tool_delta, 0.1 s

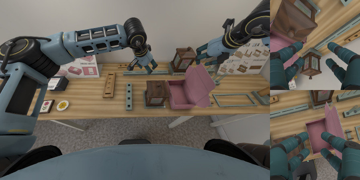R 316 271 345, 10 88 46, 98 0 -21, 22, tips 19 -19 131, 19 19 131, -19 19 131, -19 -19 131. L 65 348 375, 30 91 28, -68 0 73, 44, tips 19 31 131, 19 -30 131, -19 -30 131, -19 30 131. Base. Head -2 57. Camera 1482, 0 84 54, 100 0 0

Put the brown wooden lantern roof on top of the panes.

done
